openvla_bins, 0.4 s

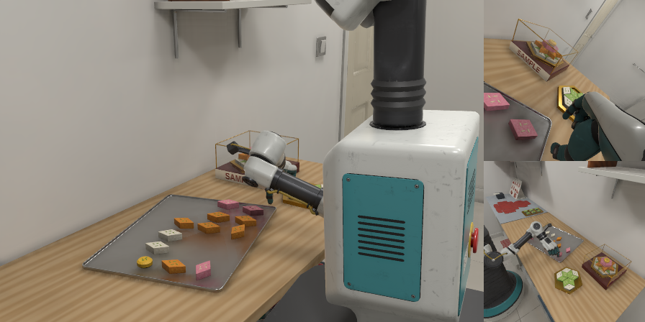R 89 90 1434, 0 88 48, 37 -45 81, 29, tips 15 16 124, 15 77 126, 7 44 74, -10 40 65, -22 39 59. Base. Camera 610, -2 -95 -32

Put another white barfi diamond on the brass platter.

68 142 90 121 94 129 78 128 128 128 128 128 128 128 128 128 128 128 128 128 128 128 128 128 128
